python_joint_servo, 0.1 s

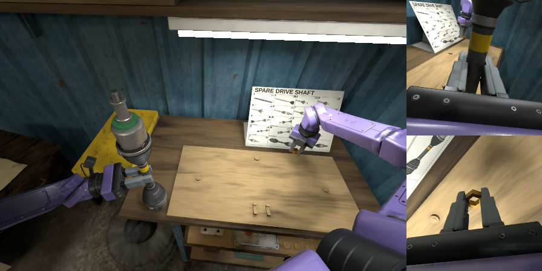R joints 135 84 23 81 73 78 36, 442 -616 101, 5 -7 -100, -89 -45 -2, 23. L joints 100 37 48 94 54 -67 62, 476 1 241, -16 -99 0, -99 16 -1, 25. Torso joints 836. Base. Head -23 45. Camera 128 -32 715, 65 -28 -71, -40 -92 0
right.servo_j([2.361, 1.460, 0.404, 1.408, 1.268, 1.354, 0.624])
right.gripper.move(0.023)
left.servo_j([1.752, 0.640, 0.832, 1.640, 0.950, -1.164, 1.086])
left.gripper.move(0.025)
torso.move(0.836)
base.move(0.000, 0.000, 0.000)
head.move(-0.409, 0.785)

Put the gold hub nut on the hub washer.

right.servo_j([2.548, 1.570, 0.424, 1.697, 0.944, 1.535, 0.524])
right.gripper.move(0.000)
left.servo_j([1.756, 0.647, 0.836, 1.653, 0.953, -1.161, 1.077])
left.gripper.move(0.015)
head.move(-0.407, 0.785)
